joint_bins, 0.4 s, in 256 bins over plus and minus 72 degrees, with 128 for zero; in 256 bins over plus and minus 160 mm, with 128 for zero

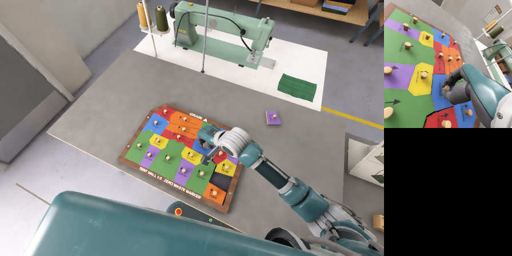R joints 19 34 -57 113 28 -57 10, 393 21 31, 0 1 -100, 63 77 0, 4, tips 15 36 124, 24 54 125, 6 55 125, -10 43 56, -22 42 51. Torso joints 812. Base. Head 13 62. Camera 115 11 695, 46 11 -88, 22 -97 0

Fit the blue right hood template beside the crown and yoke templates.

128 128 128 127 128 129 128 26 127 117 131 130 137 131 128 133 130 128 128 128 128 128 128 128 128 128 128 128 128
